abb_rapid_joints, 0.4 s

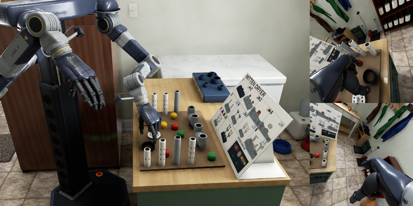R joints 70 79 -47 103 71 -100 19, 464 -363 370, 0 0 -100, 100 0 0, 96, tips 15 -12 123, 21 106 124, 4 106 125, -13 107 122, -28 104 102. L joints 8 48 -77 83 18 -71 53, 498 -74 71, 0 0 -100, -95 32 0, 48, tips 15 -3 124, 15 -90 125, 6 -44 74, -10 -40 66, -21 -39 59. Torso joints 701. Base. Camera 1016 -884 756, -45 75 -48, 86 52 1
T_ROB_R: MoveAbsJ [70.4,78.6,-47.0,102.7,70.7,-99.6,18.9], vmax, fine, tool0;
T_ROB_R: g_MoveTo 96.0;
T_ROB_R: Set_thumb [15.0,-12.0,123.1];
T_ROB_R: Set_index [21.1,105.7,124.2];
T_ROB_R: Set_middle [4.0,106.3,125.3];
T_ROB_R: Set_ring [-12.5,106.7,121.6];
T_ROB_R: Set_little [-28.1,104.4,102.2];
T_ROB_L: MoveAbsJ [8.2,48.3,-77.2,83.4,17.9,-71.3,53.0], vmax, fine, tool0;
T_ROB_L: g_MoveTo 48.3;
T_ROB_L: Set_thumb [15.2,-3.5,124.4];
T_ROB_L: Set_index [15.0,-90.0,125.2];
T_ROB_L: Set_middle [6.2,-43.5,74.2];
T_ROB_L: Set_ring [-9.9,-39.9,65.9];
T_ROB_L: Set_little [-21.5,-39.0,59.5];
Set_torso [701.3];
Set_base [0.0,0.0,0.0];

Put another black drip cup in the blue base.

T_ROB_L: MoveAbsJ [8.1,46.7,-77.8,81.2,16.4,-68.7,53.1], vmax, fine, tool0;
T_ROB_L: g_MoveTo 40.1;
T_ROB_L: Set_thumb [15.2,-10.4,124.4];
T_ROB_L: Set_index [15.0,-82.0,125.2];
T_ROB_L: Set_middle [6.2,-43.5,73.2];
T_ROB_L: Set_ring [-9.9,-39.9,65.6];
T_ROB_L: Set_little [-20.9,-39.1,58.7];
Set_base [0.0,-0.3,0.0];
